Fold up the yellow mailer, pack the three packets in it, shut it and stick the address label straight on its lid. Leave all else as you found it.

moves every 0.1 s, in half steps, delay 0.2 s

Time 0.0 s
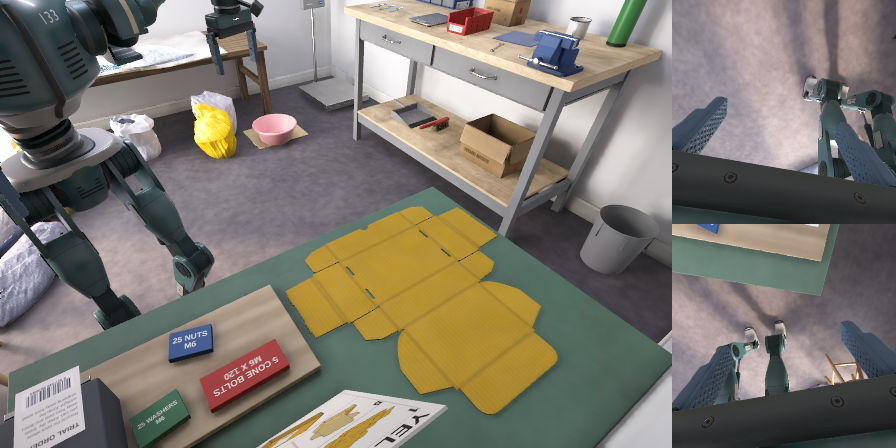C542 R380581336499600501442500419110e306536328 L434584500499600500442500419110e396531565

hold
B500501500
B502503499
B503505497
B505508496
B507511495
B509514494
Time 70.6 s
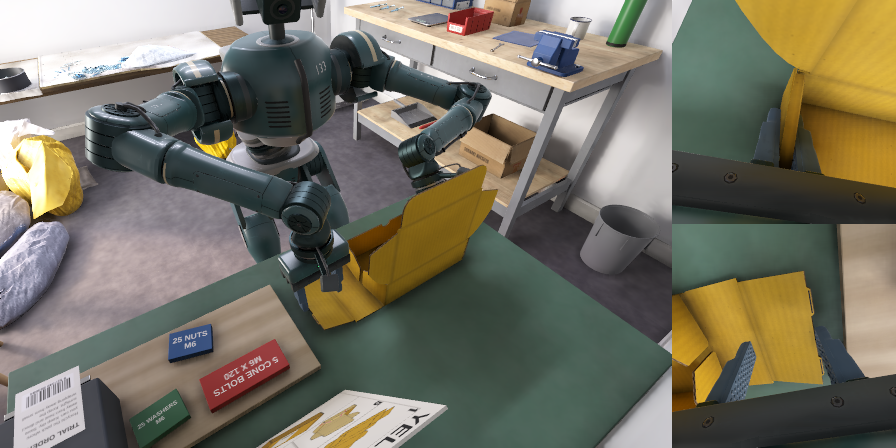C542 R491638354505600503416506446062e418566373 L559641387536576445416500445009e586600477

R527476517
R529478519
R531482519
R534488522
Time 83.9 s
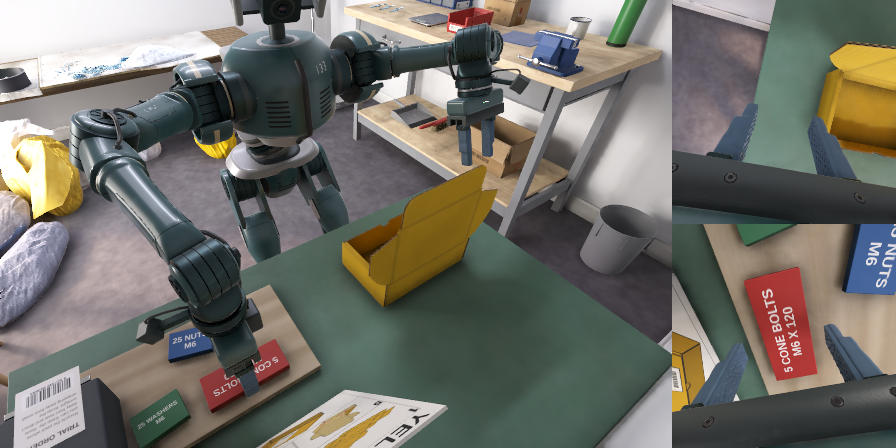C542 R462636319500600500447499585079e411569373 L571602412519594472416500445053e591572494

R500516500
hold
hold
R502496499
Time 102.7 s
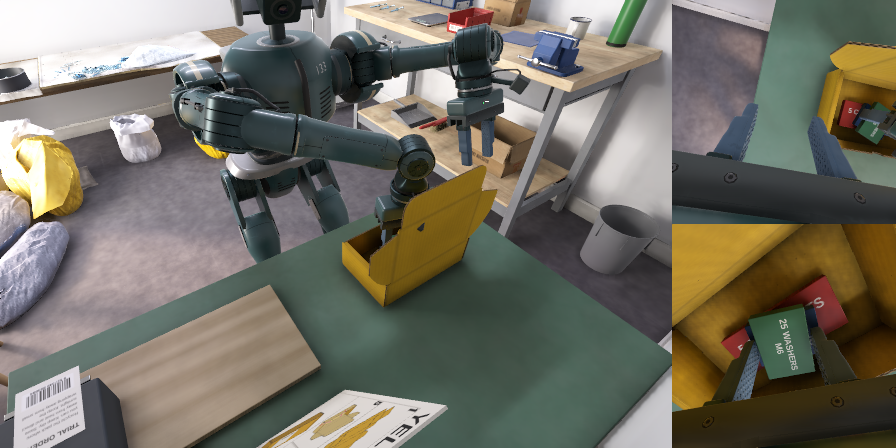C542 R531638384500600500403500477058e458565384 L571602412519594472416500445053e591572494

R498452501 L484488475504518495500
R496412501500496500490 L470478453508536491500
R482404489494482499500 L463472440511544487500
R468416474488468497500 L465472439511544487500
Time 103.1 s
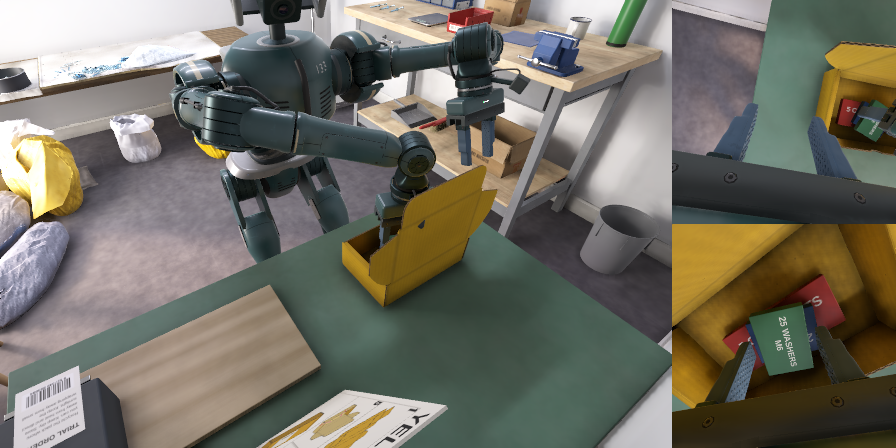C542 R531631384500600500403500477062e456561385 L569601408518594472412503453053e589570488

R460430462483460497500e446456495 L475474436509542488500e468472439
R455440456480454497500e442462493 L487480432507540490500
R455446456479452498500e438470491 L508488427506532491500
R457446455480452497500e436478490 L523496431504524492500
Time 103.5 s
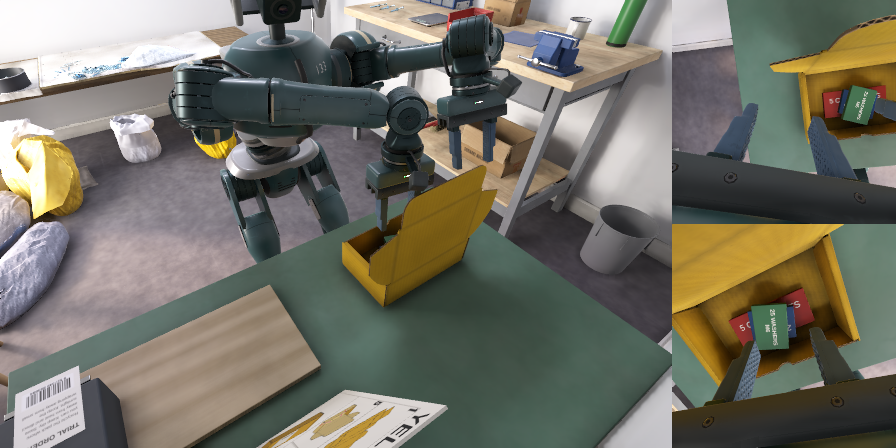C542 R526615379503600492409499458052e449554384 L562596396518595473403513481053e584566477

R457446455482452499500e434482491 L520500456501514494500
R457448455482452499500e435486493
R468452454482456499500
R485460449484460499500
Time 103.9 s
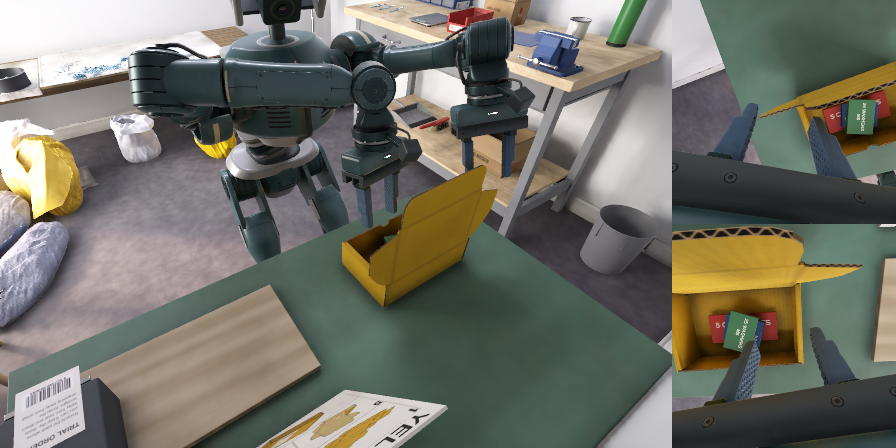C542 R516603369510597480430493429052e435548382 L565594383518595474402518500053e578564467

R516476441488466504500 L502500499500500500500
R538490440492472506500
R533500463496484505500
R512500486498494501500
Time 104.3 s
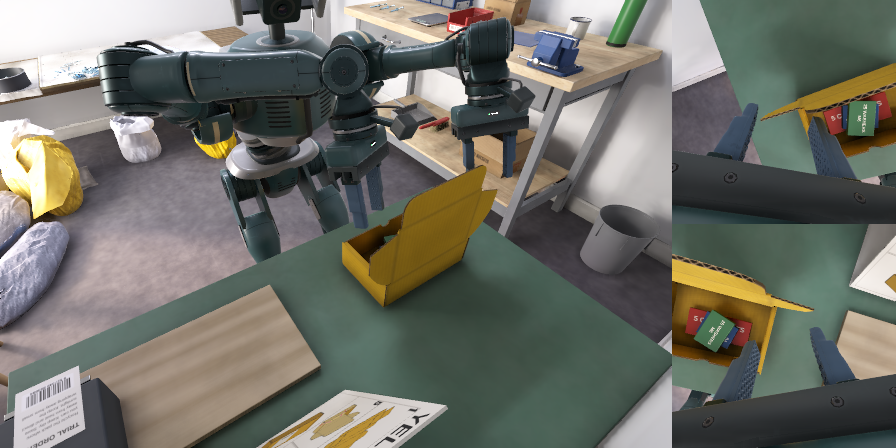C542 R514594356518595473457483411052e432549381 L565594383518595473402519500053e578564467

hold
hold
hold
hold
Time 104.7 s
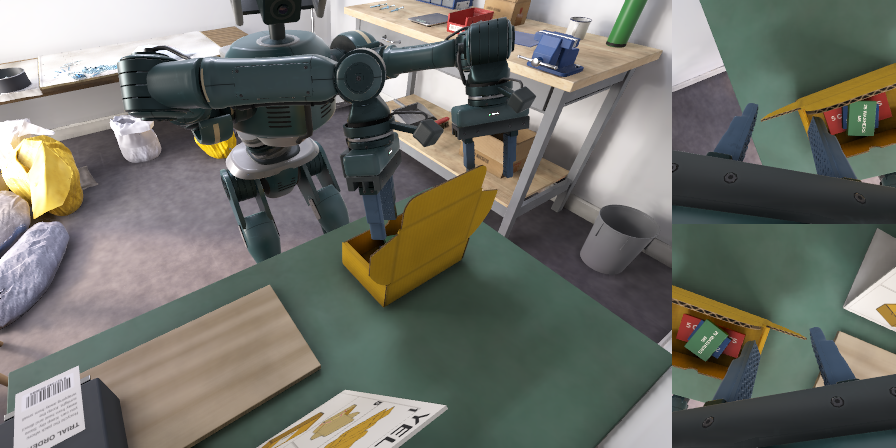C542 R517594353518595473462482409052e433550381 L565594383518595473402519500053e578564467

hold
R501500502
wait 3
R506514495 L499514496501500502500
R513528491501500502500 L501530492
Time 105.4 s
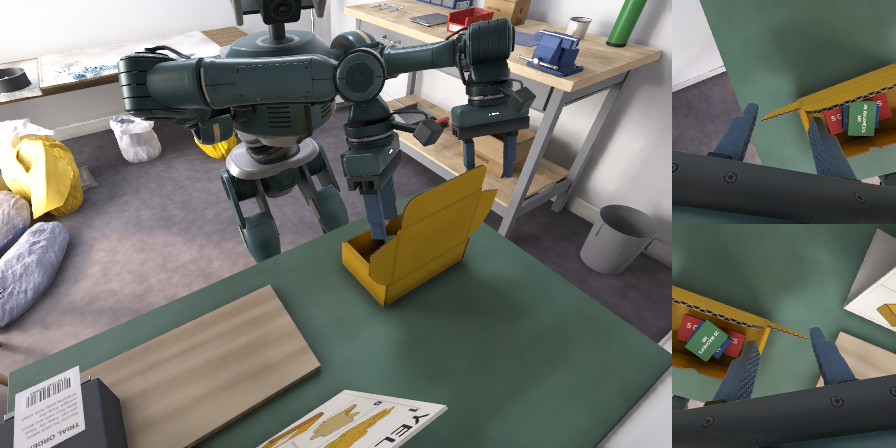C542 R517594353518595473462482409052e433550381 L565594383518595473402519500053e578564467

R512538489 L501538492501500502500
R506538495503498500500 L501538494
R502538499 L499536498
R499536498500502500495 L500536500500496500495
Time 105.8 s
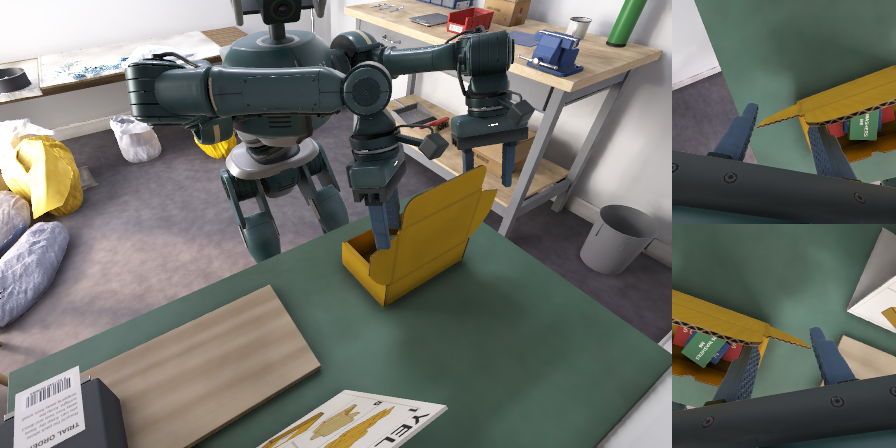C542 R519601351517595474462482409052e436553380 L565600382517595474402518500053e578567466

R496524501502516496500 L501524504498484504500
R492510506506528491488 L499510508496472508491
R492504509506534491500 L496502511494466509500
R496504511506536491487e495490504 L493504508494464509486
